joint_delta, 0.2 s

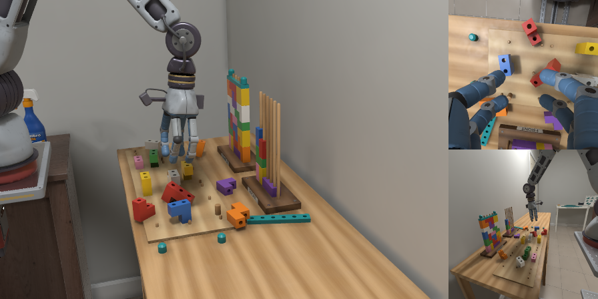R joints 21 23 118 -10 46 -110, 664 -192 995, -14 -8 -99, -11 99 -7, 42, tips 18 -29 147, 18 29 147, -18 29 147, -18 -29 147. Torso joints 453. Camera 498 -1220 1386, 24 91 -35, 96 -27 -4

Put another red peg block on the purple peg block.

R496510571443440386499t500500501i500500500m500500500r500500500
